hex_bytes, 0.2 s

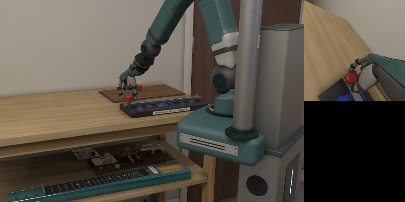R -93 385 1486, 0 100 0, -70 0 71, 15, tips 0 24 125, 31 65 125, 6 44 69. Base. Camera 454, 0 26 97, 100 -1 0

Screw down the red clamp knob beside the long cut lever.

800800800800800800F5383E8368037D87B97F5800800800800800800
